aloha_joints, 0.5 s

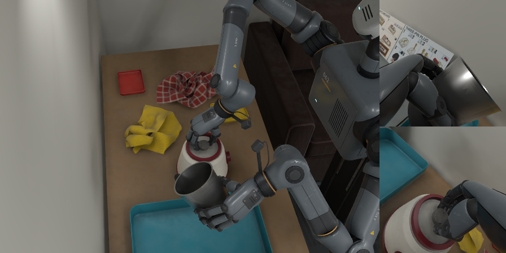R joints 118 57 -108 112 -104 58 -95, 516 -43 158, 0 -1 -100, 100 0 0, 25, tips 16 25 123, 25 69 125, 6 66 124, -14 43 56. L joints 25 39 -5 133 19 -94 101, 589 243 310, 61 -49 -62, -62 -78 1, 90, tips 16 24 117, 27 -83 125, 6 -82 126, -16 -83 122. Torso joints 590. Camera 768 745 1241, -16 -62 -77, -97 24 1
[0.444, 0.678, -0.084, 2.320, 0.330, -1.641, 1.757, 0.94, 0.016, 0.024, 0.117, 0.027, -0.083, 0.125, 0.006, -0.082, 0.126, -0.016, -0.083, 0.122, 2.067, 0.996, -1.894, 1.957, -1.810, 1.011, -1.656, 0.26, 0.016, 0.025, 0.123, 0.025, 0.069, 0.125, 0.006, 0.066, 0.124, -0.014, 0.043, 0.056, 0.590]

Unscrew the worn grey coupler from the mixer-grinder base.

[0.444, 0.678, -0.080, 2.323, 0.332, -1.643, 1.758, 0.79, 0.016, 0.001, 0.125, 0.025, -0.057, 0.120, 0.006, -0.066, 0.122, -0.017, -0.077, 0.121, 2.023, 1.097, -1.883, 1.982, -1.798, 0.831, -1.967, 0.10, 0.021, 0.049, 0.116, 0.024, 0.056, 0.121, 0.006, 0.058, 0.121, -0.013, 0.042, 0.057, 0.590]
